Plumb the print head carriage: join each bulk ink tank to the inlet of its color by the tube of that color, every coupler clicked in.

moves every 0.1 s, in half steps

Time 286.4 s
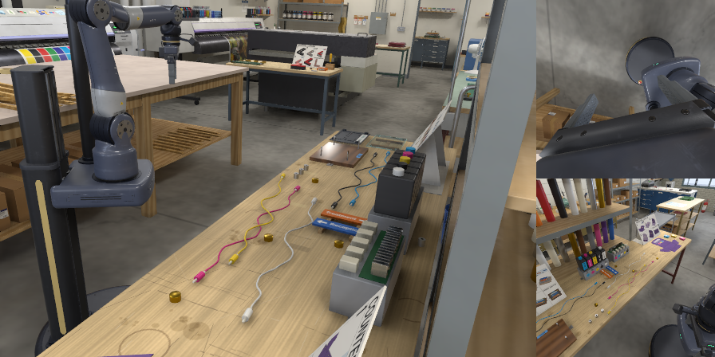C522 R415569661500600500516500401110e372508588

R499500498
B504499499
B514495497
B526490495
B538485493
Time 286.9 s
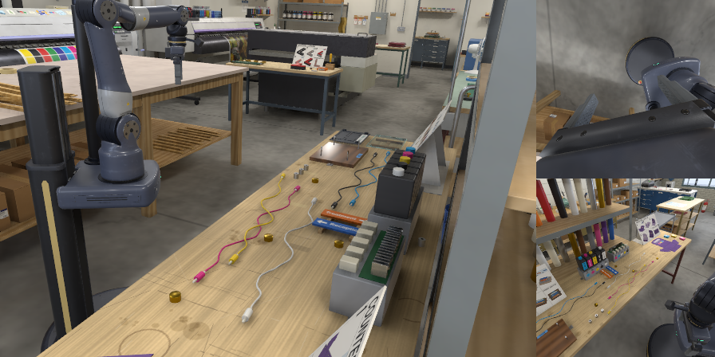C522 R421569659501600500515500401110e378508586

B548482491
B553480489
B556479489
B554479489
B550481490
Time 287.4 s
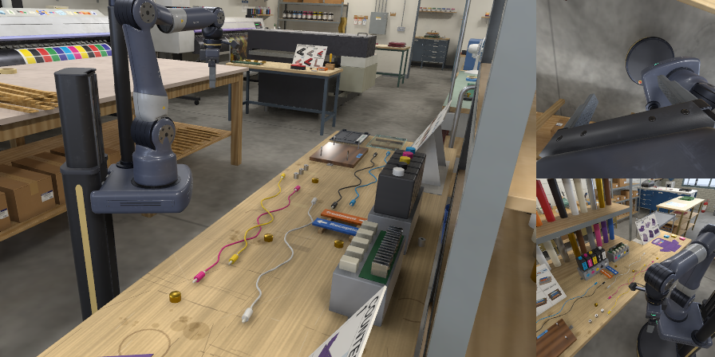C522 R457569649500600500511500401110e408508579

B544483491
B534487493
R498498499 B520492496
hold
hold
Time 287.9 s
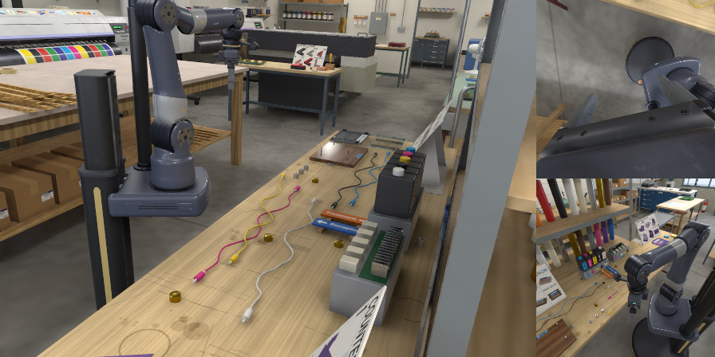C522 R471569644500600500509500400110e423508574

hold
hold
hold
hold
R501500498500500500460
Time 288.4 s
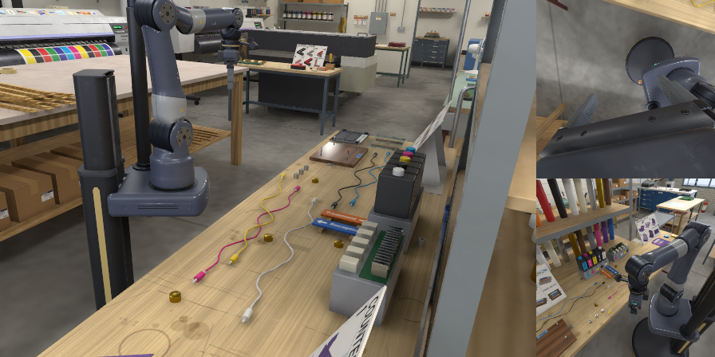C522 R471569644500600500509500400109e423508575

R511508487499496498460
R524518473501490496460
R542532454502482491460
R558546439503474489460
R570554428505470486460
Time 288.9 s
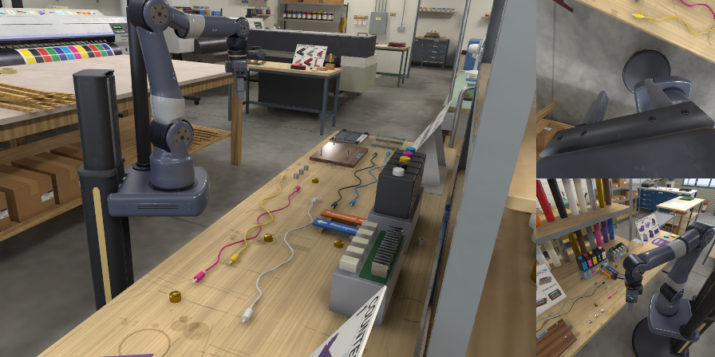C522 R481577634507600502525501403063e420508573

R573556425504468484460
R576560422504466484465
R575558424504468484500
R576558422506468484500
R575558422509468485500
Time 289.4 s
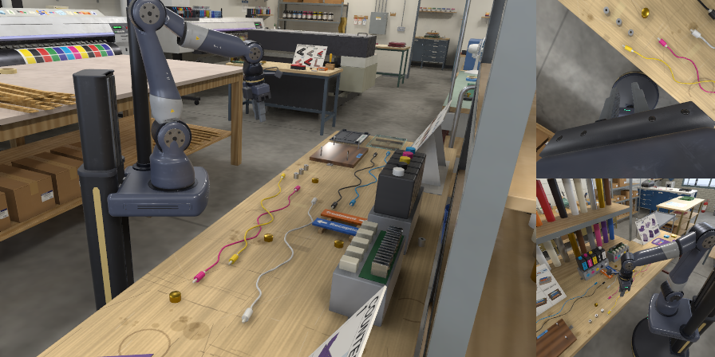C522 R502593613518598512554501416024e417508578

R575560422509468487500
R575558424507468488500
R575558424509466487500
R575560422509466487500
R573560423509468487500
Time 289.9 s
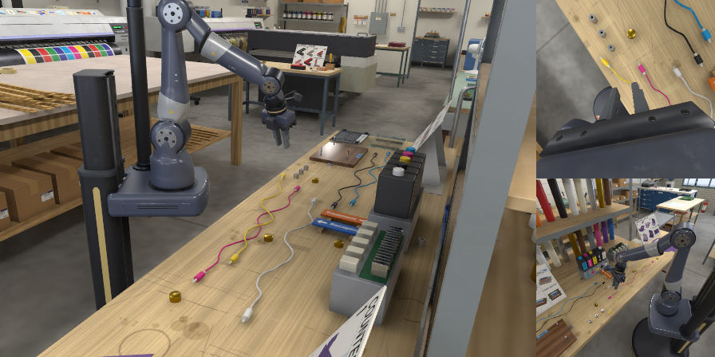C522 R520608595521594526575501434024e437507582

R573558425511468489500
R571558425512468491500
R572560427512468491500
R564556436513472493500
R554552446511476493500
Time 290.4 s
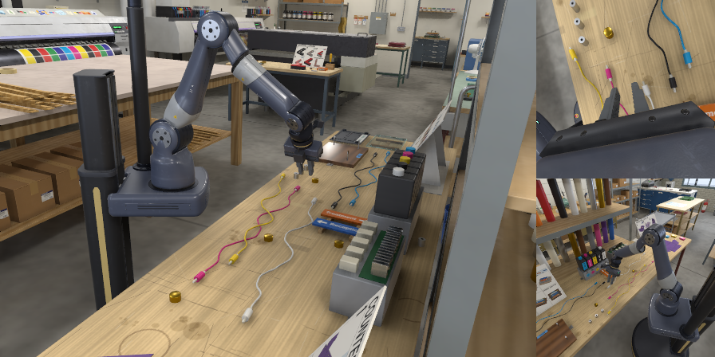C522 R541625574517588544592501462024e468517570

R543546458507482494500
R530536471503490497500
R519526485
R512518491500500500500
R505510495
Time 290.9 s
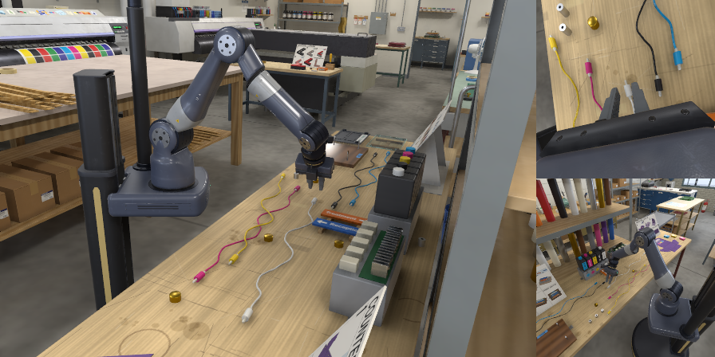C522 R547634568515586548595500468024e480526562

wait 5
R498498501
hold
hold
R496510499500498500500
R493524498
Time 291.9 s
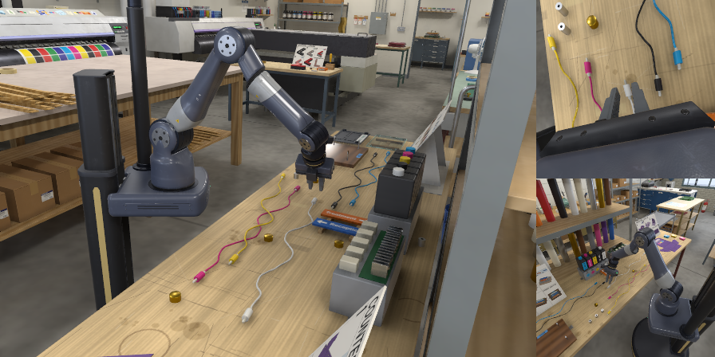C522 R547635568515587548595500469024e481526562

R495534497499498498500
R495536497499498498500
R496532499
R498524501
R498516501
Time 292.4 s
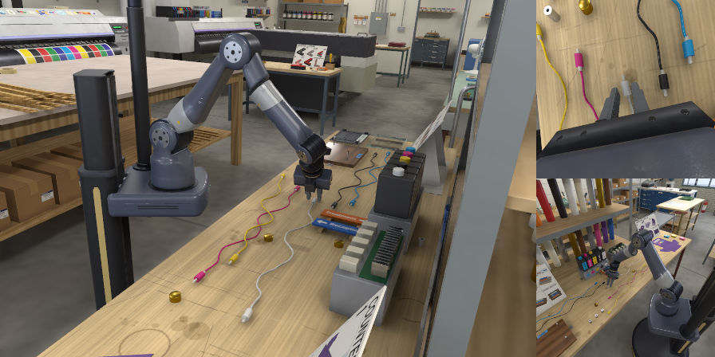C522 R547644567515586548595500470024e485530560

R498510501
hold
hold
R498498501500500500476
hold
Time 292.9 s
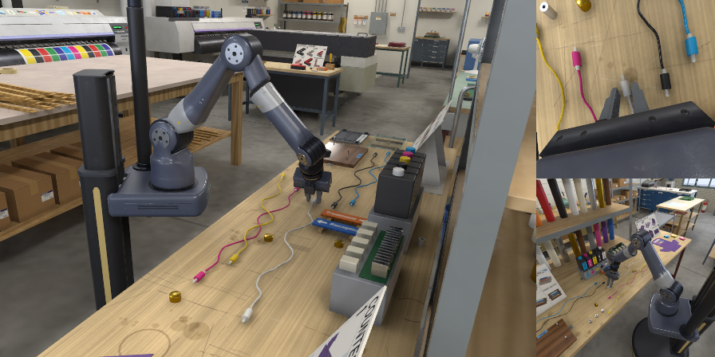C522 R547645568515586548595500470019e486531560

hold
hold
hold
hold
R499488498
R501476496500502500500
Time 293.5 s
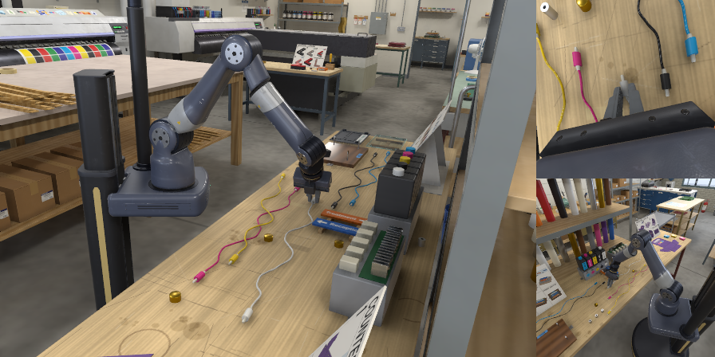C522 R547644568515587548595500470013e485530560

R504468493500512500500
R506466492500524500500
R507456488500538500500
R511446478500548500500
R512446468500552500500
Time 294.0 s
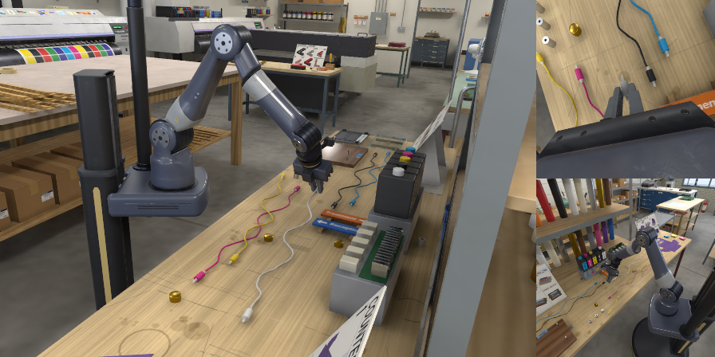C522 R549633564528587542584500445013e477523562

R513454457500554500500
R515466446500554500500
R517476438500554500500
R516488434500554500500
R513498432498554501500
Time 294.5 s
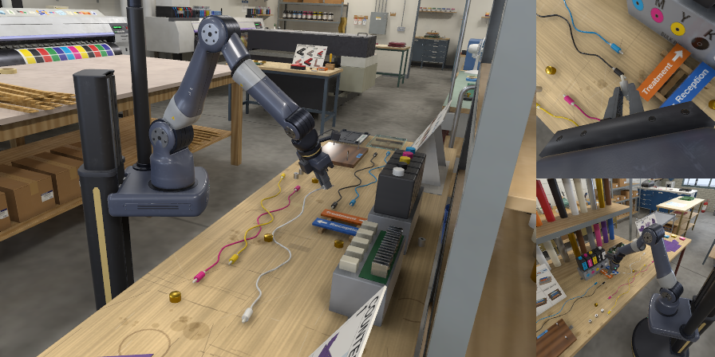C522 R553625549544586523546501411013e470519563

R513502430498554501500
R513502430500554500500
R513504430499556498500
R513506432498554499500
R516510434500554500500
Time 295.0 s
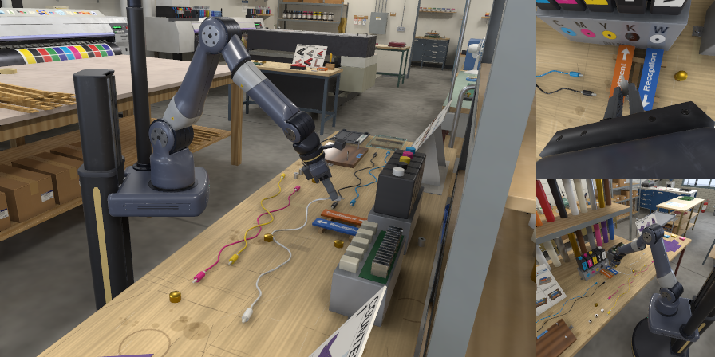C522 R557626530550586498496500400013e471520561

R520514437500554500500
R520516451500546500500
R520516466500536500500
R519520472500522500500
R520522480500510500500
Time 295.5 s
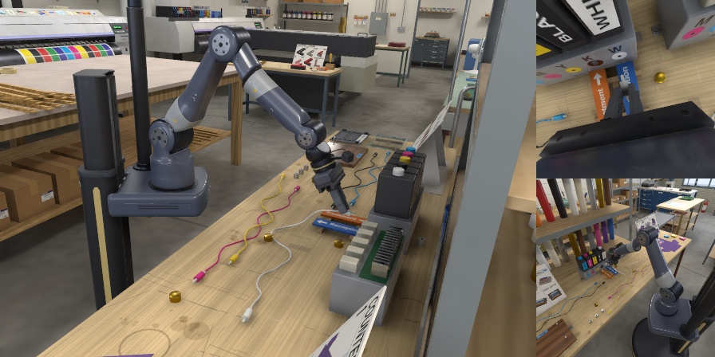C522 R563631518546587480460500409013e478526558

R517518487
R514512492
hold
R500500500
R498498501
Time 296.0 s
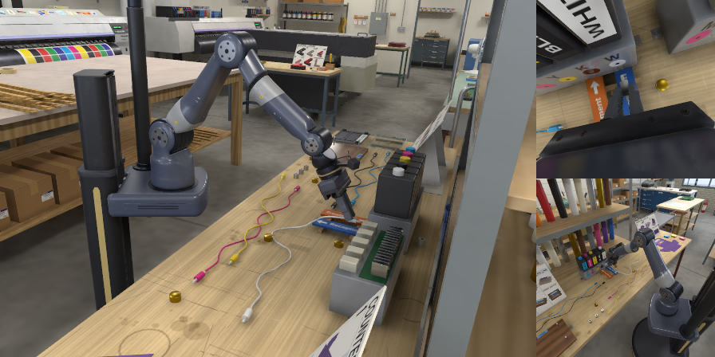C522 R567634516546587479458500409013e482529556

hold
R502498499
R513500494
R527500491498498501500
R528500488
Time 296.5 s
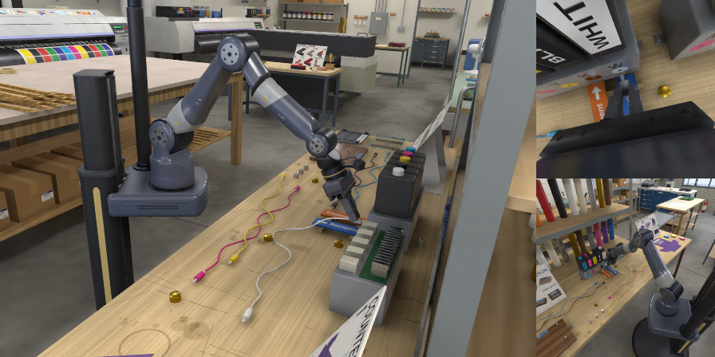C522 R571634514545587479459500409013e484531555

R520498490
R516498492
R518496491
R524496489
R526496487
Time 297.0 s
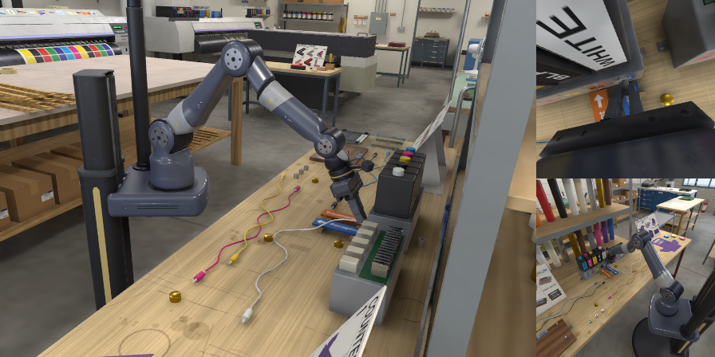C522 R575634512544587480459500409013e487534554

R522498488
R516496492
R507498496
R498498501
R496498501
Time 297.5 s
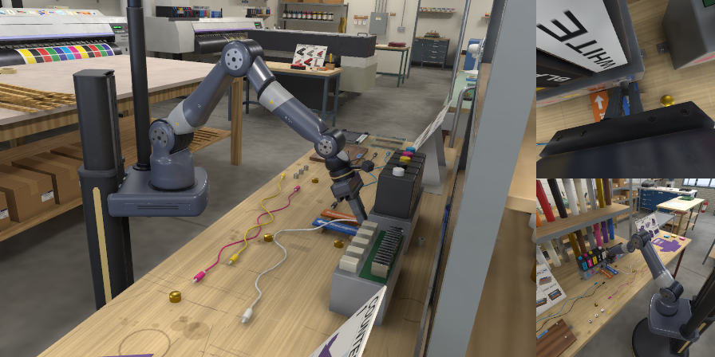C522 R575634512545587479459500409013e487534554

hold
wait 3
R496498499
hold
hold
R496498501500500500511
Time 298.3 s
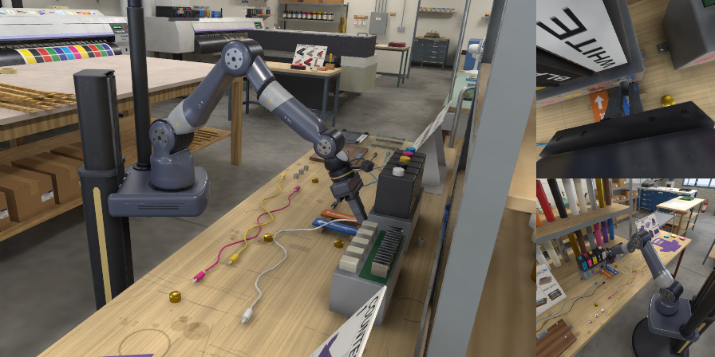C522 R575634512546586479459500409013e487534554

hold
hold
hold
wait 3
R488490503
R477478508500504500500
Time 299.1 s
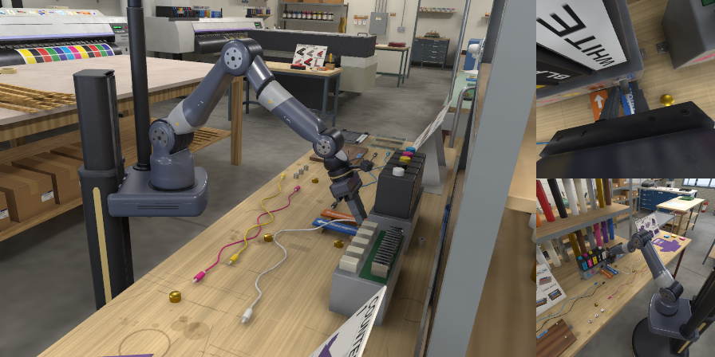C522 R574634512546587479459500409024e486533555

R456462507500514500500
R437454498500526500500
R421458467500536500500
R414472434500542500500
R418488410500544500500
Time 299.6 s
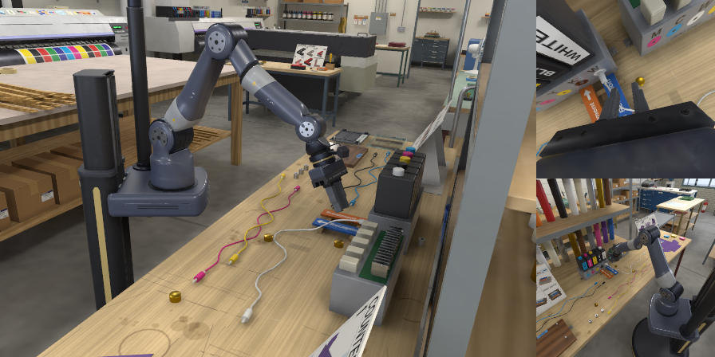C522 R557624506539586468437500422024e474523557

R423498398500544500500
R429504395500544500500
R429504395501544502500
R427504395501546502500
R427504395500546500500
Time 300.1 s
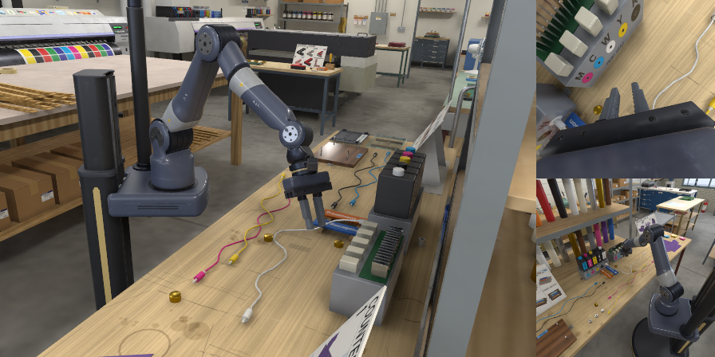C522 R537624478522587456411500455024e470525548

R429504397498544501500
R427504397498544501500
R428504399498544501500
R427504397500544500500
R428506399500544500500
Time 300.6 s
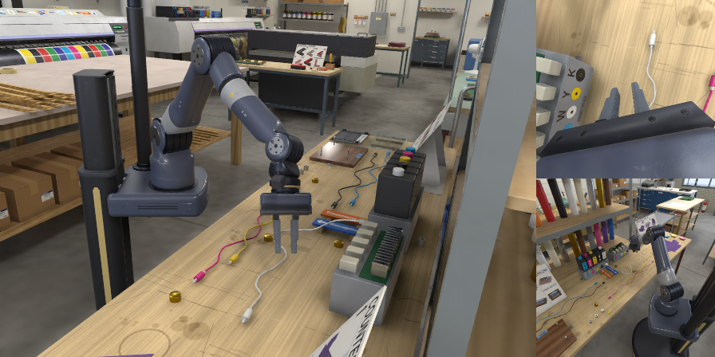C522 R517626449503587450400500496024e469532534

R429508403498542501500
R436518416499538502500
R446528429500534500500
R464532452500524500500
R475530469498514501500
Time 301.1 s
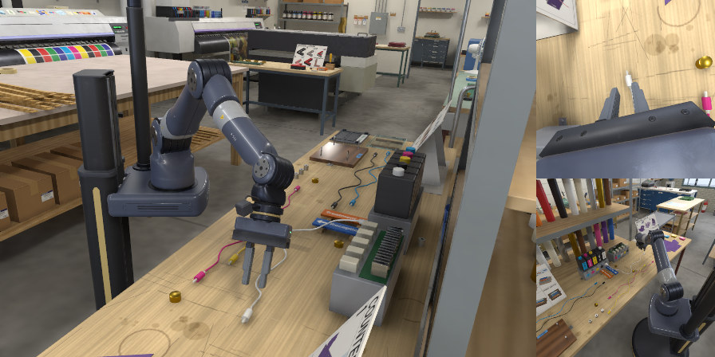C522 R502631429487587453404500527024e468545520

R485526483
R492520492
R497510497
hold
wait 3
R501498504
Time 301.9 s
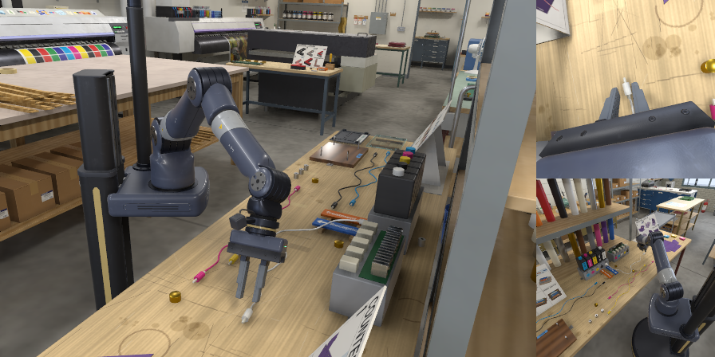C522 R500636425485587452405500531024e469549517

hold
hold
hold
R500508500
R502518499
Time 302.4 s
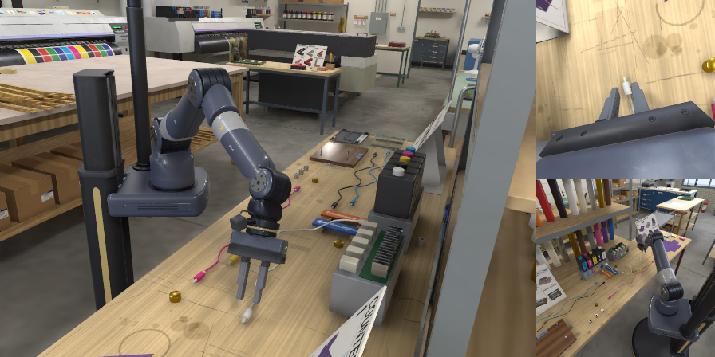C522 R500638425485587452405500531024e469549517

R500524500500502500500
R500526500
R500522500
R499518502
R499512502
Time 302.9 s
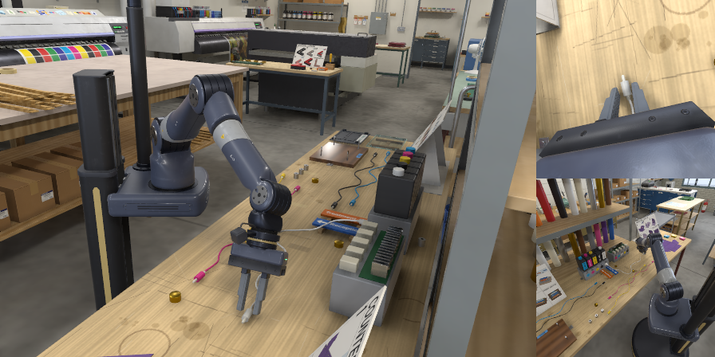C522 R500644425484587453405500532024e470553515

R499506502
hold
hold
R500498500500500500476
hold
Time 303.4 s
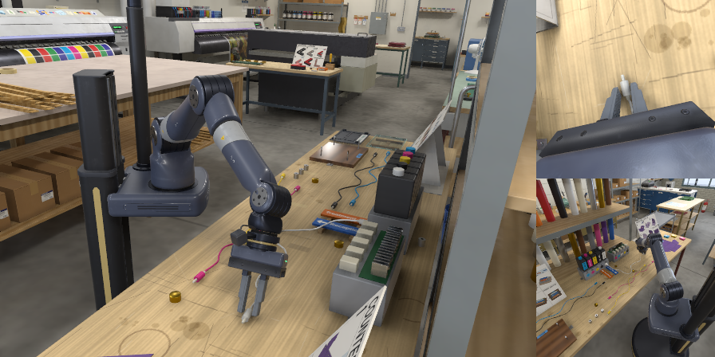C522 R500645424484587453405500532016e470553515

R499498502
hold
hold
hold
R501486504
R503474505500498500500
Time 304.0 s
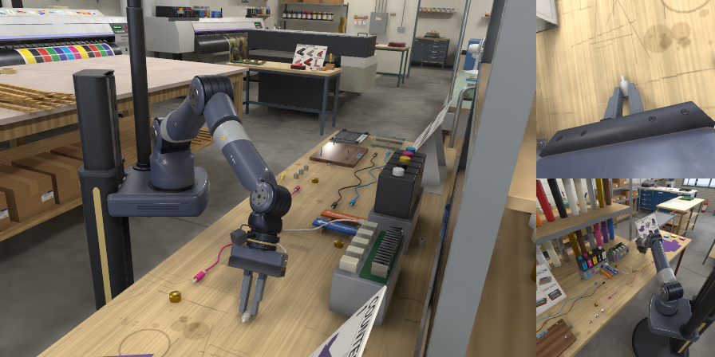C522 R500645425484587453405500532013e470552515

R506466509500488500500
R509460510500476500500
R517446518500462500500
R524438529500452500500
R534442541500448500500
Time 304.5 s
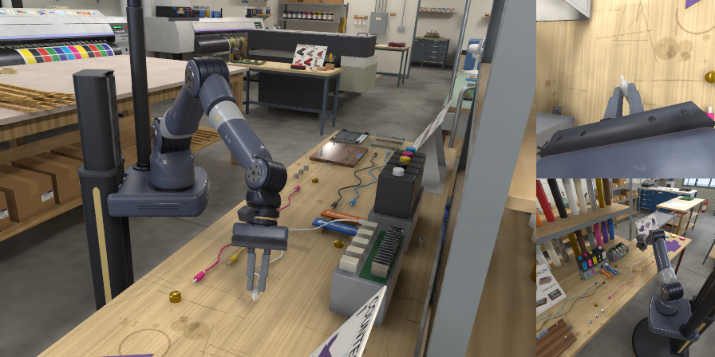C522 R504631429498586450400500504013e466542522

R542456551502448499500
R549474559502448499500
R552486565500446500500
R553496567500446500500
R553502567502448499500
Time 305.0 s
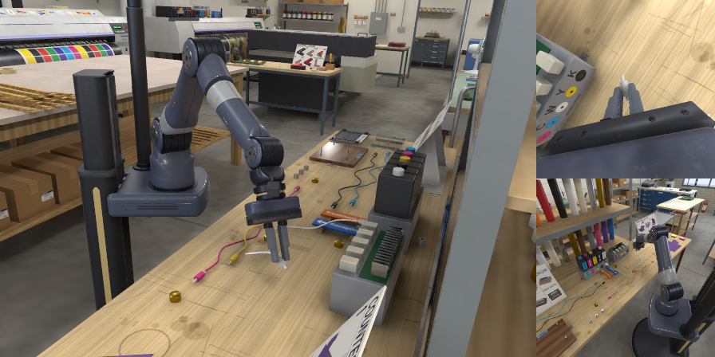C522 R518625445522587455410499455013e464532531

R551504567502448499500
R550504565499448498500
R555508566499444498500
R557512559500446500500
R551516542500456500500
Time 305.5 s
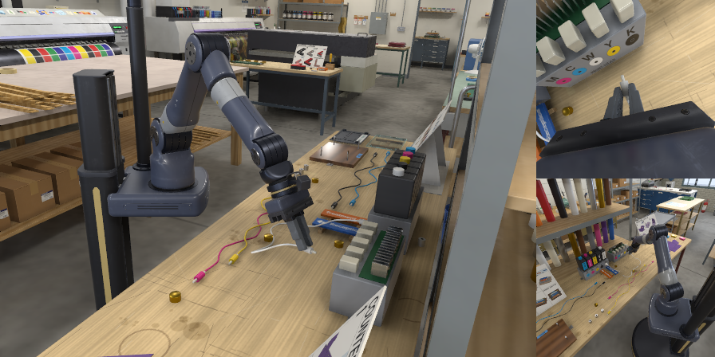C522 R531627461540587470439500420013e466530535

R542520524500466500500
R536522511502478499500
R531522500
R522518496
R515512496
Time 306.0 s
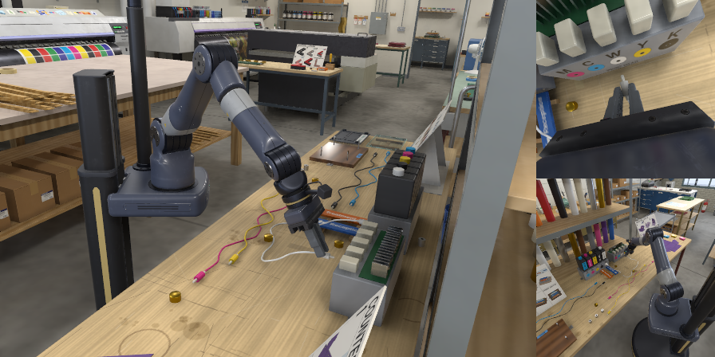C522 R542633465545587480458500409013e471536531

R507506496
R500502500
hold
hold
hold
hold
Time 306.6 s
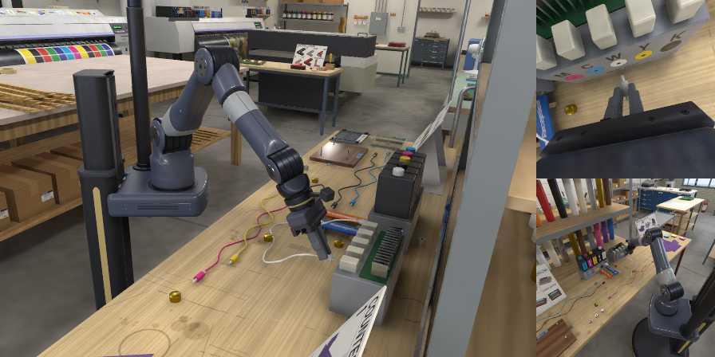C522 R543634465545587479458500409013e472537531

R515498494498498501500
R527500487
R527500487500498500500
R521498492
R519498493
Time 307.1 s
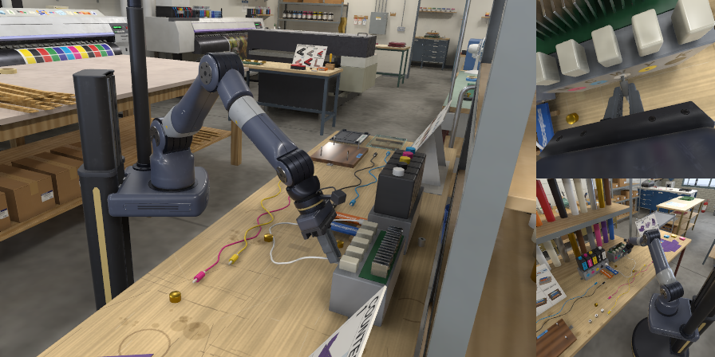C522 R549634462545587480459500409013e475541529

R519498493
R523498492
R528496488
hold
hold
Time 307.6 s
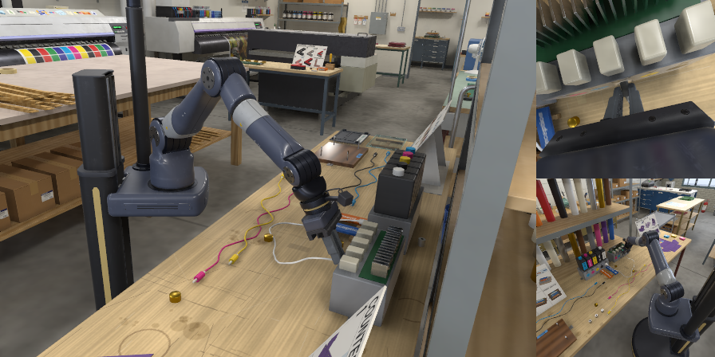C522 R551634461543588481459500409013e477544528

R510496497
R501498502
R499498502
hold
hold
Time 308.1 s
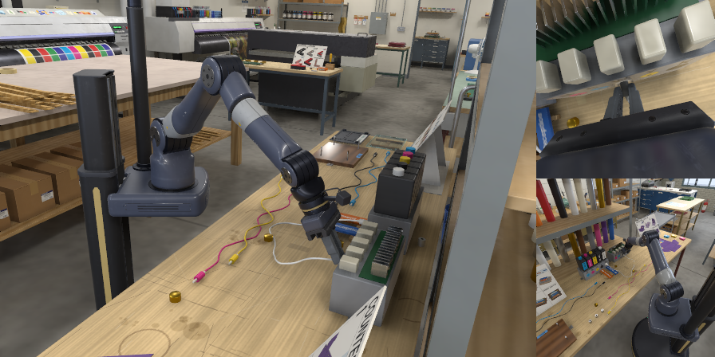C522 R551635461545587480459500409013e476542528

R501496502500500500511
hold
R499498502
hold
hold
hold
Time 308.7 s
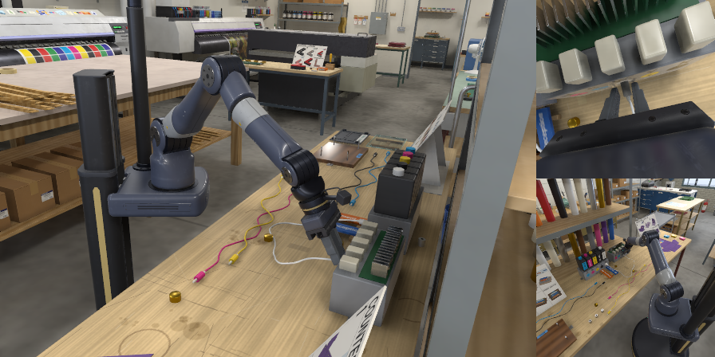C522 R551634461545587480459500409024e476542528

hold
hold
R498500501
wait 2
R498498501
hold
R496496501
R491490504
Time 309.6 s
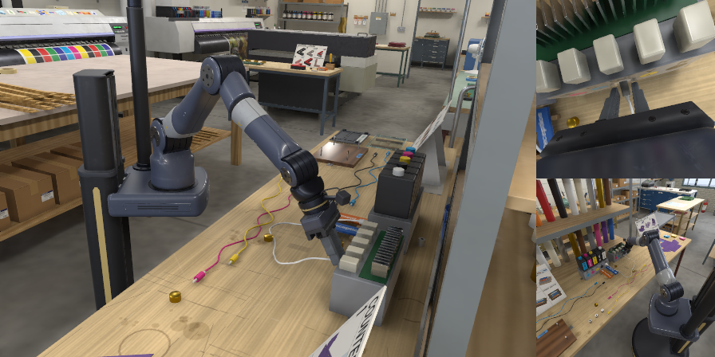C522 R551634461545587480459500409024e476542528

R482480511500502500500
R468466521500512500500
R461456533499526498500
R467458565500538500500
R481466592500544500500
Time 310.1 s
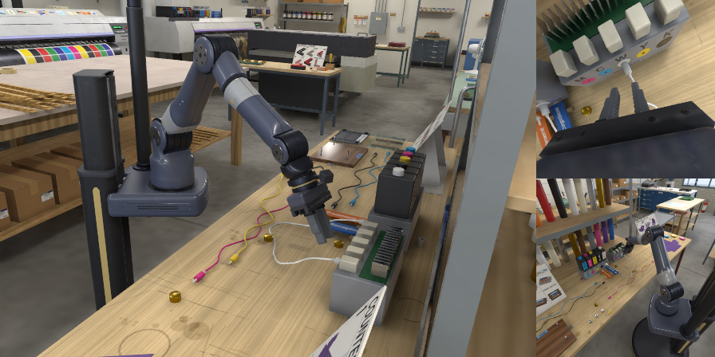C522 R543625472540587470440500420024e470531538

R501480605500546500500
R516496606501546502500
R524504605501548502500
R524504607500550500500
R523502610500550500500
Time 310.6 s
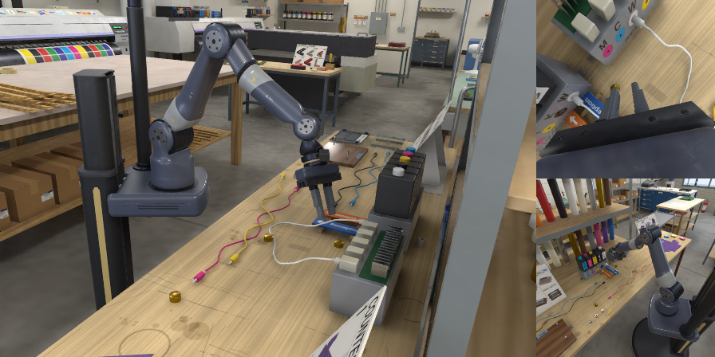C522 R548624501522587455411499454024e474523557

R523502612500550500500
R523504612500550500500
R523504610500550500500
R523506610500550500500
R523506610502548499500
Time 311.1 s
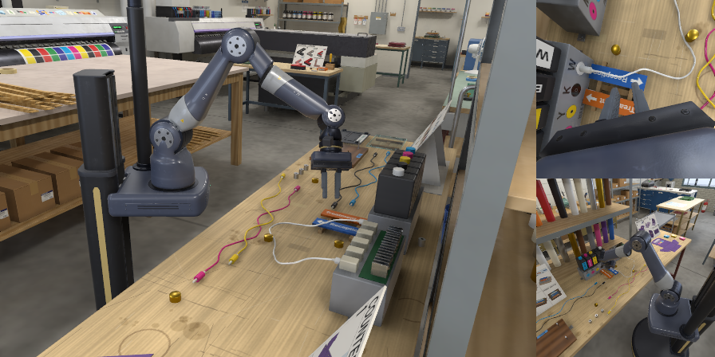C522 R554626532500586450400500500024e484527572

R523508612502548499500
R522510608500548500500
R521520596500544500500
R518528576500536500500
R516532552500524500500
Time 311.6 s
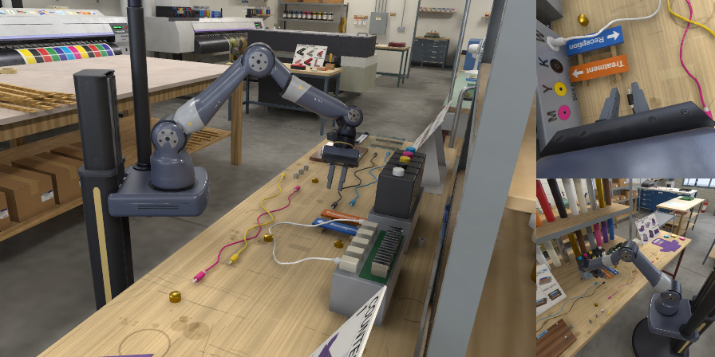C522 R560631558480586453408500538024e497538583

R513530532502512499500
R507524517502506499500
R504520509
R501512504
R500502500
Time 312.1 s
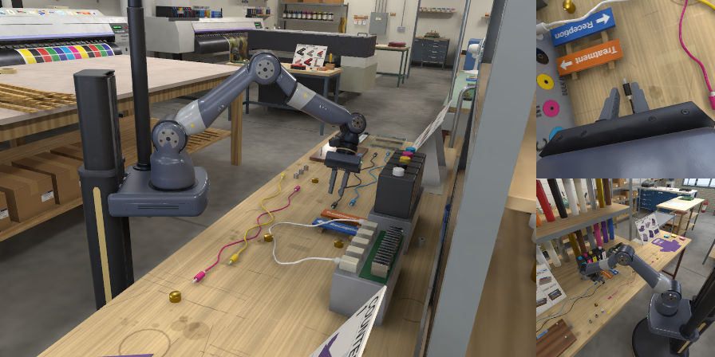C522 R562636562478586455409500542024e502544585

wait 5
R497498497
hold
hold
hold
R498510501
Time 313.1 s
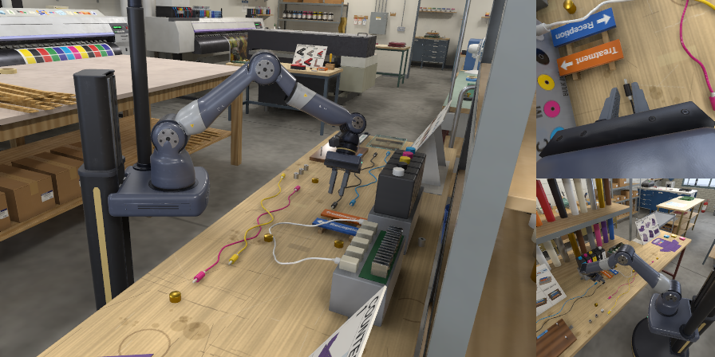C522 R562636561479587455409500542024e502543585

R500520500500498500500
R499526498
R498528499
R498524499
R498518501
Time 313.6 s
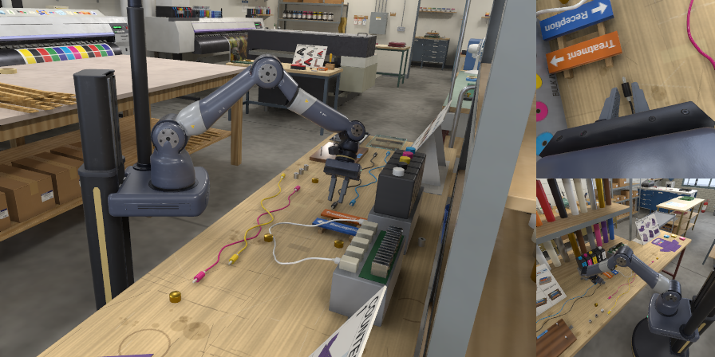C522 R563643561479586454409500541024e504547585

R498512501
R498508501
hold
R498500499
R498498499500500500476
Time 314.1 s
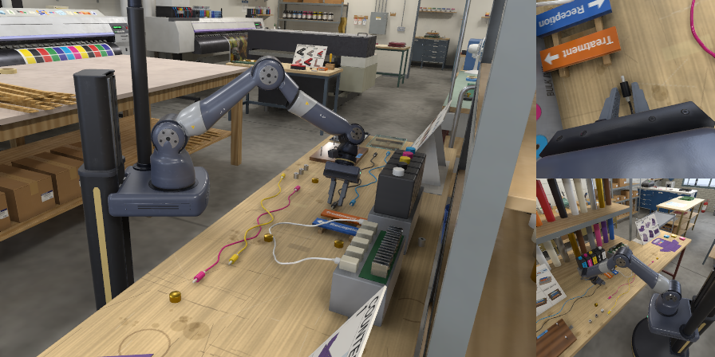C522 R563645562479587454409500541024e505548585

hold
hold
hold
hold
hold
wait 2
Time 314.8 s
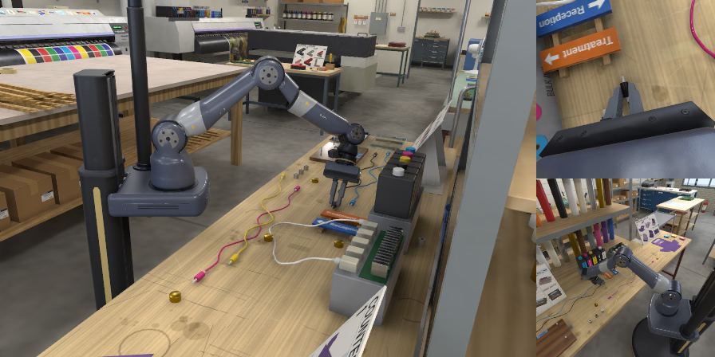C522 R563645562479586454409500541013e505548585

R497486497
R496470493500498500500
R493444489499486498500
R491422482499476498500
R484408465500468500500
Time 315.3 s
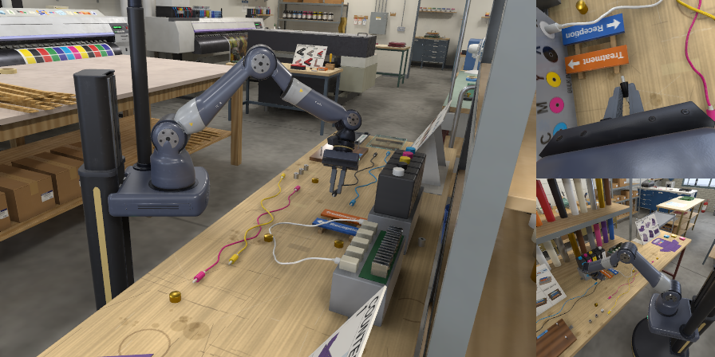C522 R561631558486587452404500529013e498539585

R478412442501464502500
R472438416500462500500
R467470399500462500500
R465490391500462500500
R466500389500462500500
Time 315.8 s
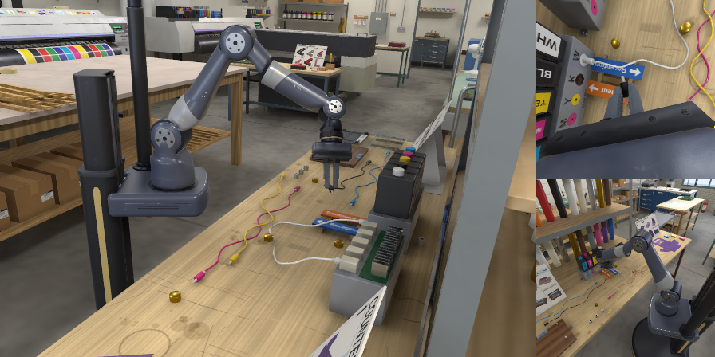C522 R553620533503587450400500493013e482525575

R466502387500462500500
R466504387500462500500
R464502389499462498500
R464502387499462498500
R464502389500462500500
